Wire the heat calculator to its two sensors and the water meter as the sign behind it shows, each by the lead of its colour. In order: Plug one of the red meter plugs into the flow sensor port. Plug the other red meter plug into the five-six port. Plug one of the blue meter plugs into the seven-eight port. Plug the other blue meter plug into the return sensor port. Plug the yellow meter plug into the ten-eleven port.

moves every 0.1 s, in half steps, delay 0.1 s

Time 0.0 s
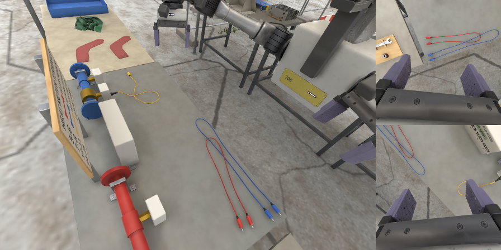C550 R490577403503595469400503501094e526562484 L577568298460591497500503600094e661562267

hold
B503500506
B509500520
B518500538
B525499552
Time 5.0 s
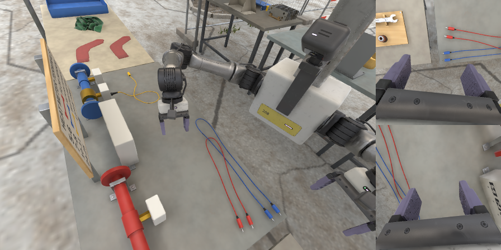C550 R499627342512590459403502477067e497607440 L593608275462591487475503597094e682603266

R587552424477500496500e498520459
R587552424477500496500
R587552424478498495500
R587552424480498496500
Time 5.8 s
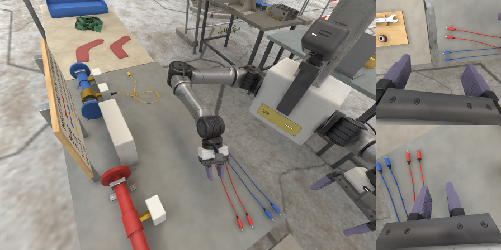C550 R537650309518572433403501475029e498618416 L593608275462591487475503597094e682603266

R574544437481500497500
R559536448487500497500
R541524464490500497500
R522514480493500499500
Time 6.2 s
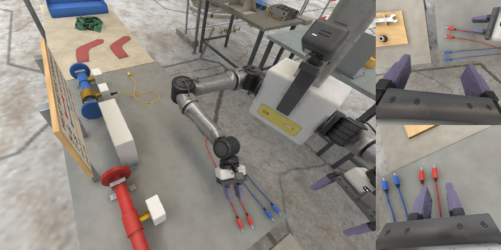C550 R553659295520562424403500475029e503627401 L593608275462591487475503597094e682603266

R509506492
R503502497
hold
hold
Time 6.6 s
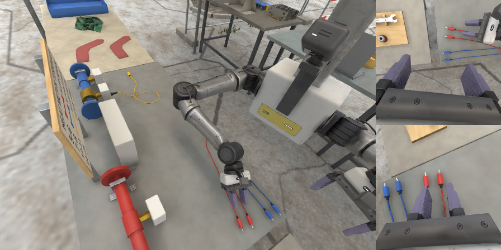C550 R557661292520559422403500475029e504631398 L593608275462591487475503597094e682603266

R499506494
R502512486
R506522471e515506473
R509528461
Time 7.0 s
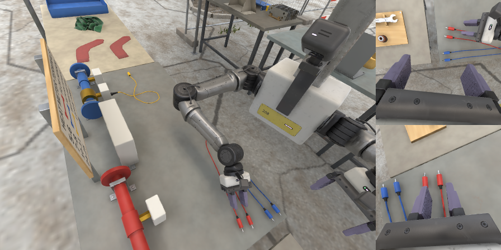C550 R557663291520559422403500475029e505632397 L593608275462591487475503597094e682603266

R509528461498500499500
R508528468
R505526478
R503522484
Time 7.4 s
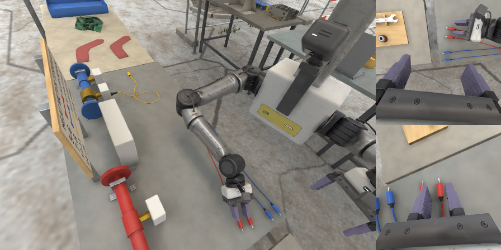C550 R559669283521559422403500475029e509635390 L593608275462591487475503597094e682603266

R502518488
R501516496
R500512500
R500504500
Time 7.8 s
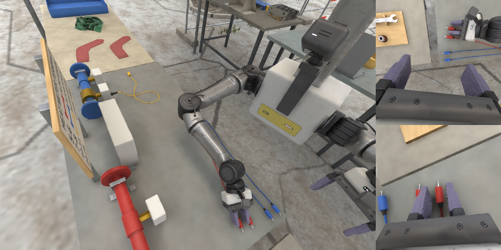C550 R559673280521559422403500475029e511638388 L593608275462591487475503597094e682603266

hold
R500500500500500500471
hold
hold
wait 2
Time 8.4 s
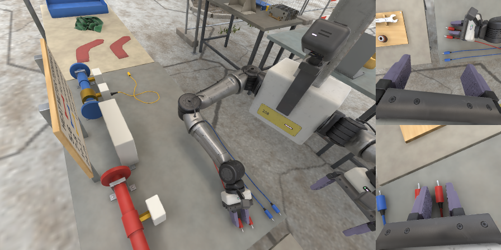C550 R559673280521559422403500475026e511638388 L593608275462591487475503597094e682603266

hold
hold
hold
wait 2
R500490500
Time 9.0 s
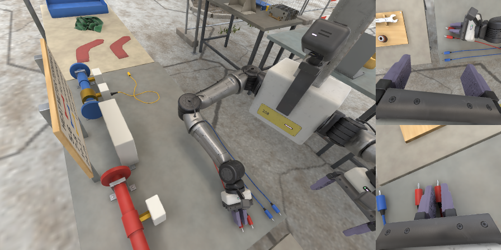C550 R559673280521559422403500475013e511638388 L593608275462591487475503597094e682603266

R498476499
R497454500500502500500e496466502
R492436504500506500500e495456503
R471424510500522500500e491458511
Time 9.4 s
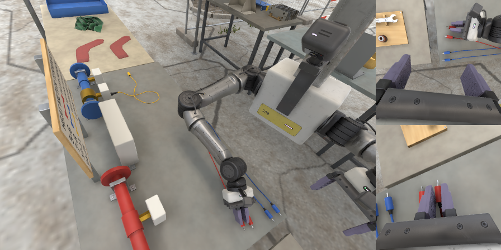C550 R559666280520559421403500476013e510635388 L593608275462591487475503597094e682603266

R449426517500538500500e487464518
R437444523500548500500e486472523
R431466526500552500500
R427482528500556500500
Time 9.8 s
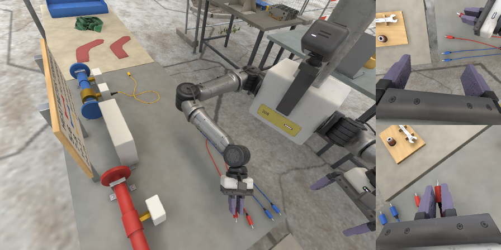C550 R548653285496559419400500505013e508627392 L593609275462591487475503597094e682603266

R427490528500556500500
R429500529502556501500
R427508531502556501500
R429514532500556500500e499498502
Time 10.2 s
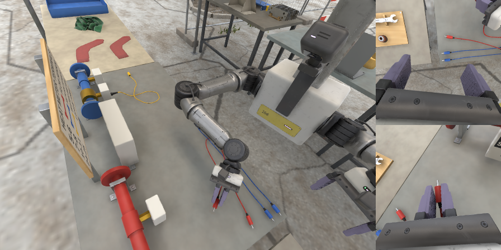C550 R532651291463559428411500545013e506626394 L593608275462591487475503597094e682603266

R429518532500556500500
R431518526502550501500
R434522520502544501500
R437518510502534501500
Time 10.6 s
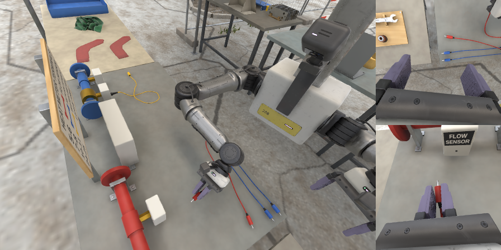C550 R516655297438559448435500576013e506627394 L593608275462591487475503597094e682603266

R440516500500524500500
R445516488500516500500
R451514480500508500500
R464510483
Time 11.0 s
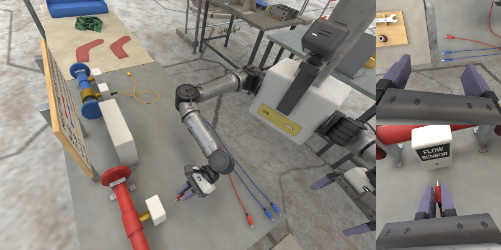C550 R503658296430559459449500586013e507629392 L593608275462591487475503597094e682603266

R476504488
R490502494
hold
R500500500
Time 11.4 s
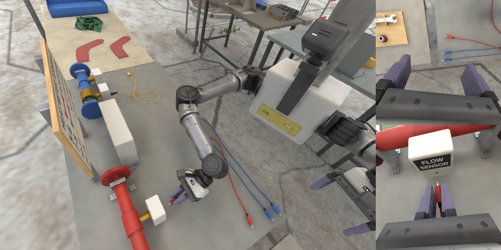C550 R499659294430559459449500586013e508630391 L593608275462591487475503597094e682603266

hold
hold
R495502496
R491504495500502500500
R490506494
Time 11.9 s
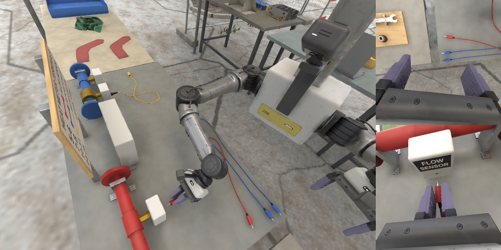C550 R498660294430559459450500586013e508630391 L593608275462591487475503597094e682603266

R490504494
R488504493
R486502491
R485500490
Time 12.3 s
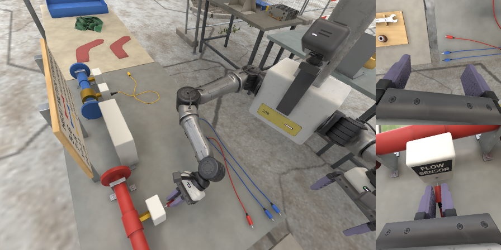C550 R496661292430559460450500587013e508631390 L593608275462591487475503597094e682603266

R484498492
R482498493
R481498492
R478496492
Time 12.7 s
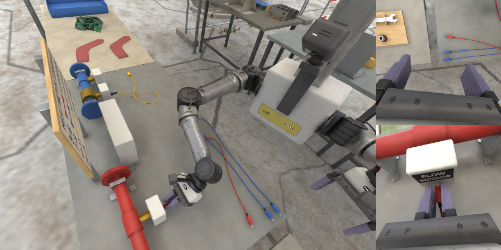C550 R493660291430559460450500587013e509631389 L593608275462592487475503597094e682603266

R472496490
R466496490
R465494489
hold
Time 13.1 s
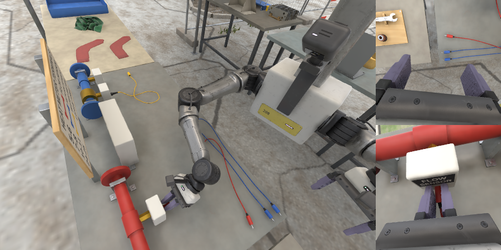C550 R492660290431561460450500586014e510631389 L594609276462592487475503597094e682603266

R470494493
R484496497
R499500502
R503500503
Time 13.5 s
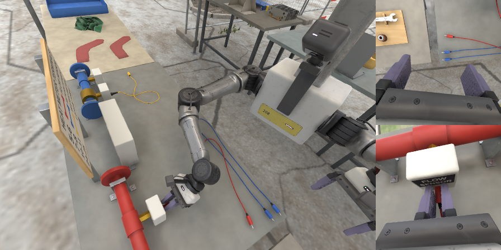C550 R492660290431560460450500586013e509631389 L593608275462592487475503597094e682603266

hold
hold
R502500501499500502510
R502500501500500500506
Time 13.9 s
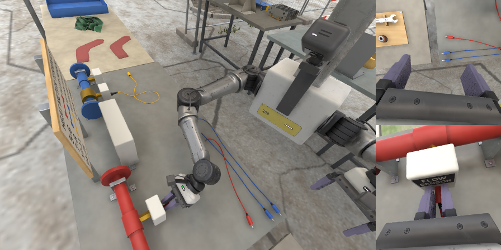C550 R492660290430559459450500587013e509632389 L593608275462591487475503597094e682603266

hold
hold
hold
hold
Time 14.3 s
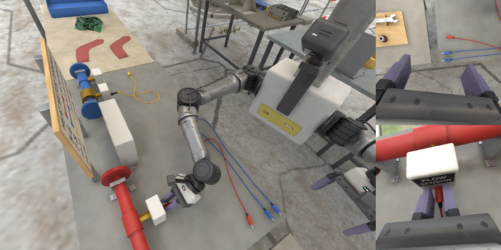C550 R492660290430559459450500587019e509632389 L593608275462591487475503597094e682603266

R502498501500500500510
R507492504
R515482510e496484505
R531464518e492474509
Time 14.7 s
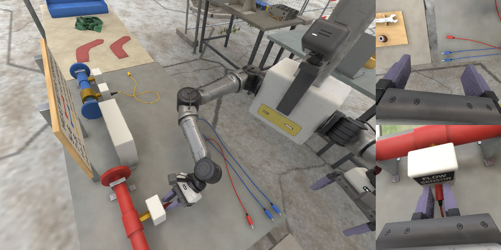C550 R493659291430559459450500587025e509631389 L593608275462591487475503597094e682603266

R552448525500496500500e493466512
R579444521500480500500
R598450517502462501500
R606464508500448500500
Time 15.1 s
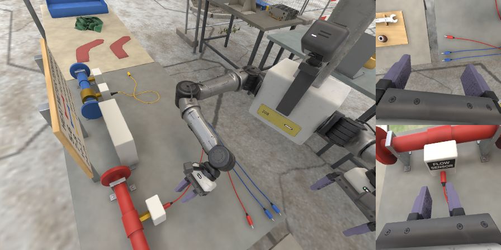C550 R507649295434559452441500581029e507625392 L593608275462591487475503597094e682603266

R605480499500442500500
R603498495500438500500
R602510494501438498500
R600522495501438498500e494510510
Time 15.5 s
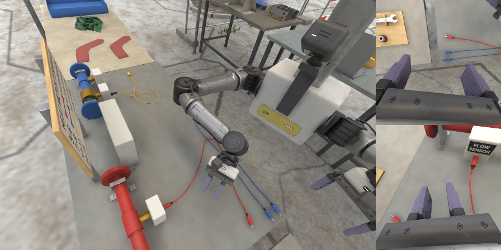C550 R530645295460558429413500549029e505623397 L593608275462591487475503597094e682603266

R600534495500438500500
R599546497500440500500
R599554500501440498500
R588552501500446497500
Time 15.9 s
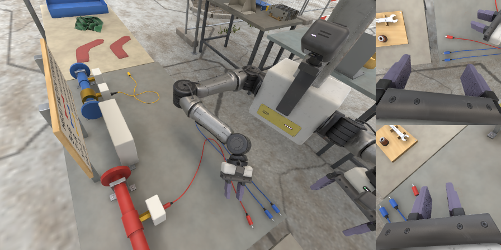C550 R551653295495559419400499506029e504627397 L593608275462591487475503597094e682603266

R572544501498456499500e506518490
R548530501500470500500
R528520500500482500500
R513510500
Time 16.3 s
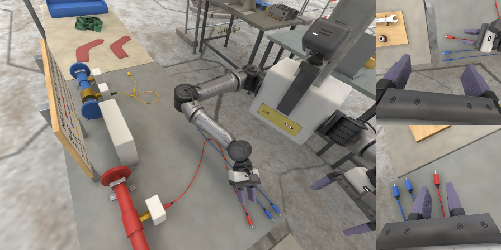C550 R565662295518559421403500477029e505631395 L593608275462591487475503597094e682602266

hold
hold
hold
R501504493
R504510483
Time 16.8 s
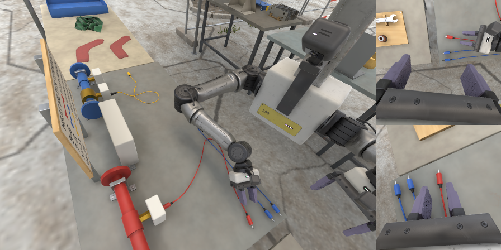C550 R566662295520559422403500475029e506632395 L593608275462591487475503597094e682602266

R509520471
R511526462
R509528461
R507524467
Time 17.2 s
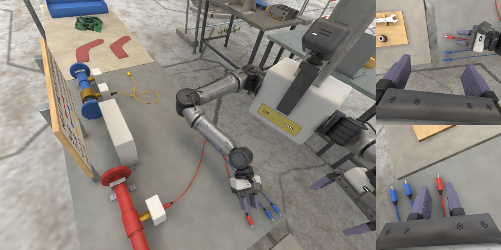C550 R568666289520559422403500475029e509635390 L593608275462591487475503597094e682602266

R505522478e513506482
R504522485e509504486
R502518491e506510492
R501516496e503514500
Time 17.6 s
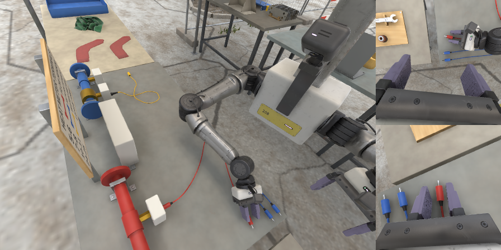C550 R569671284520559422403500475029e512637386 L593608275462591487475503597094e682603266

hold
R500504500
R500500500
R500500500500498500471
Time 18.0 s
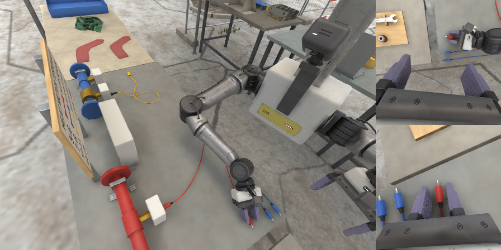C550 R569673283520559421403500475029e512639386 L593608275462591487475503597094e682602266

hold
hold
hold
hold
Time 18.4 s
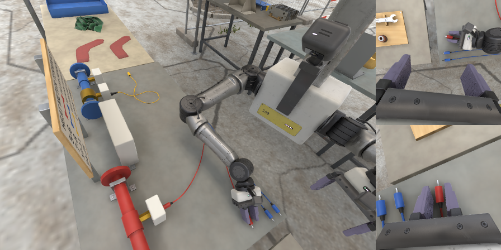C550 R569673283521559422403500474020e512639386 L593608275462591487475503597094e682602266

hold
hold
hold
R500490500
R500476500
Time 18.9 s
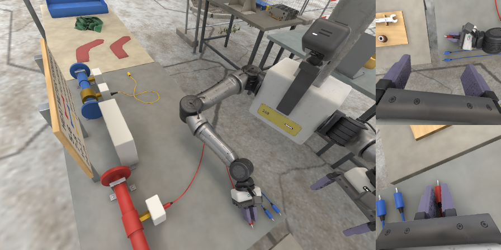C550 R569673283521559422403500474013e512639386 L593608275462591487475503597094e682602266

R495454503500502500500
R487436510500506500500
R461430528500516500500e476458532
R436436548500526500500e465458551
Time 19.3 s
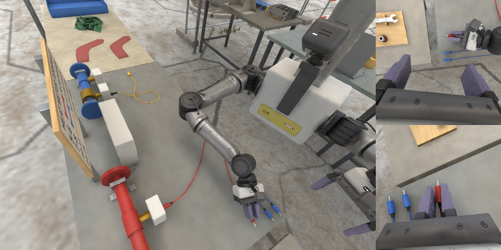C550 R568664284519559421403500476013e511634387 L593608275462591487475503597094e682602266

R418450564500532500500e459474568
R409468572501536498500e461488574
R406480575501538498500e463492579
R403488575502540501500e468494582
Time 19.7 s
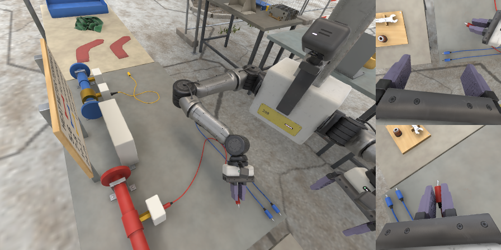C550 R548652299498559419400500503013e501627405 L593608275462591487475503597094e683602266

R402494577502540501500e472496581
R403498578500538500500e477502580
R402498577500538500500e482500581
R402508577500540500500e486506579
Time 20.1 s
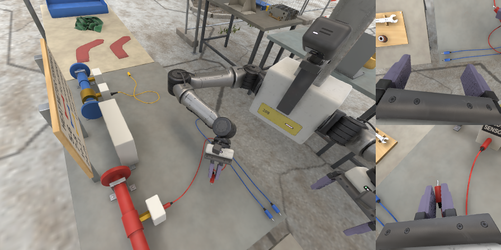C550 R530650314477559422404500528013e497626419 L593608275461591487475503597094e683602266

R402504580500540500500e491504576
R404508581502540501500e493506577
R405512580502538501500e498504571
R405516577500538500500e499504570
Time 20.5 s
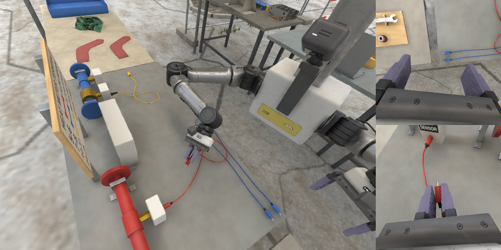C550 R509652331455559432417500555013e494628436 L593608275462591487475503597094e682603266

R404516574500538500500e503506565
R408518569500536500500e505508556
R420514555500530500500
R431512539500524500500
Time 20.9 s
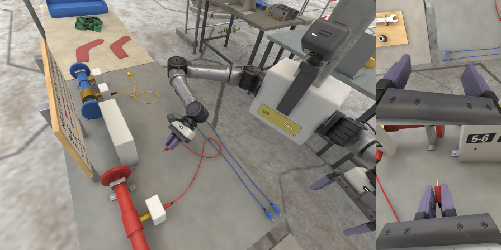C550 R488655347438559447435500576013e495629451 L593608275462591487475503597094e682603266

R439512527502518501500
R442512517502514501500
R446512502500510500500
R448512490500506500500
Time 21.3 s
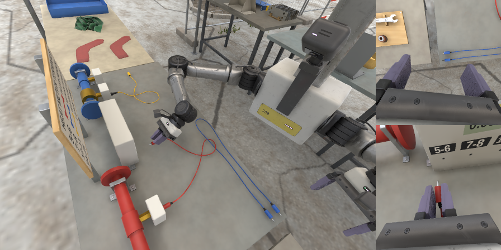C550 R474658354431559457447500585013e495631455 L593608275462591487475503597094e682602266

R460510485
R476506488e498494490
R490502494e499496494
Re500500497
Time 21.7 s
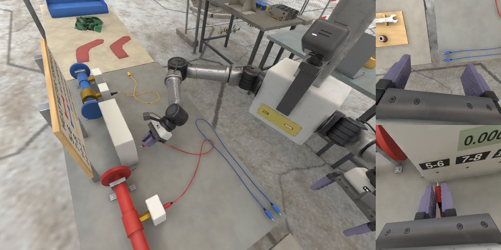C550 R465660352430559459449500586013e495631452 L593608275462591487475503597094e682603266

hold
hold
hold
hold
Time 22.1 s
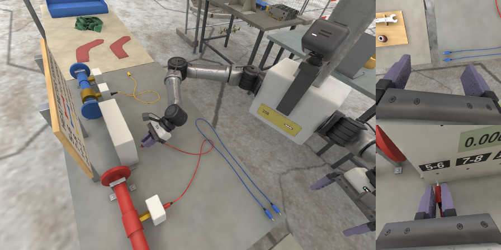C550 R465660352430559459449500586013e495631452 L593608275462591487475503597094e682603266

R494500498
R488500495500502500500
R485500493
R485500493
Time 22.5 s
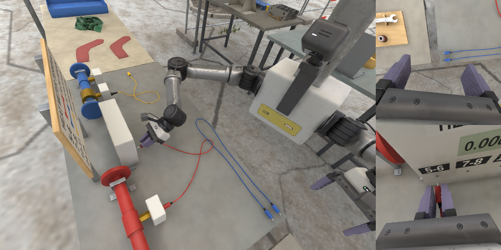C550 R463660351430559460450500587013e495631451 L593608275462591487475503597094e682603266

R485500493
R484500492
R484498492
R482498493
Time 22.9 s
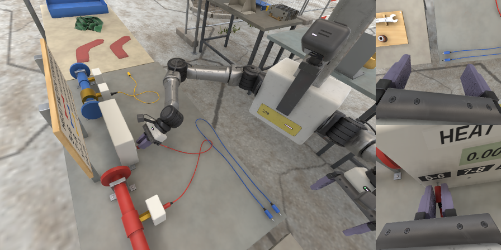C550 R460660349430559460450500587013e495631450 L593608275462591487475503597094e682603266

R479496491499500502500
R475496489
R471494488
R469494487
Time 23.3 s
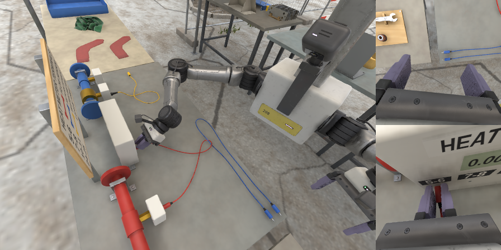C550 R458660348431560460450500586014e495631448 L594609276462592487475503597094e682603266

R472492490
R474492491
R487496497
R500498500
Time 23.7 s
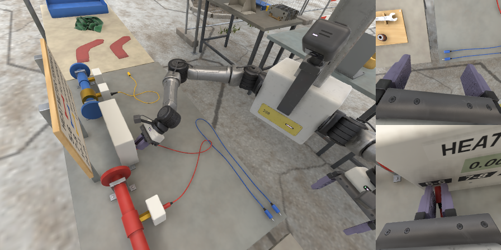C550 R458660348431560460450500587013e495632448 L594609276462592487475503597094e682603266

R502500501
hold
hold
hold
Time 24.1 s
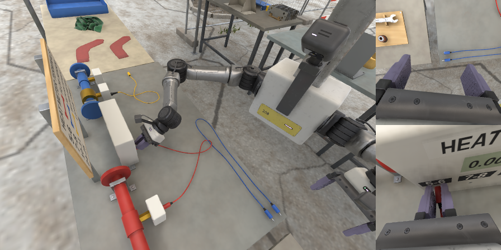C550 R458660348430559460450500587013e494632449 L593608275462591487475503597094e682603266

hold
hold
R502500501
R503500503
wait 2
R503500503500500500510
R503500503500500500506
hold
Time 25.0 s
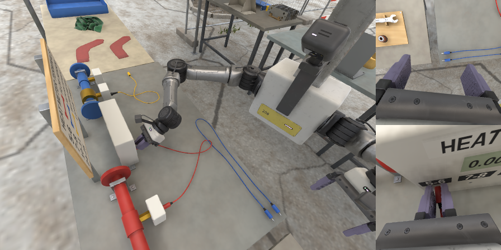C550 R458660348430558459450500587013e495632449 L593608275462591487475503597094e682603266

hold
R503498503500500500509
R506492502
R513484506e501488506
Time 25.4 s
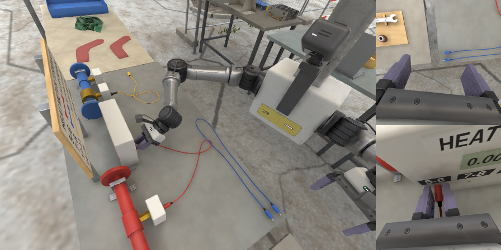C550 R459660349430559459450500587019e495632449 L593608275462591487475503597094e682603266

R527468515e500478516
R543456520500498500500
R570452509500488500500
R593452489500476500500
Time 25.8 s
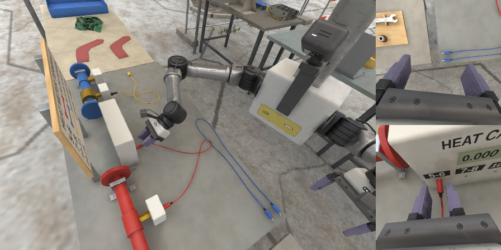C550 R465654352430558459449500586029e495629452 L593609275462591487475503597094e682603266

R607466469501468498500
R611478455501462498500e498486475
R613486446500458500500e497488466
R613490443500456500500e495494462
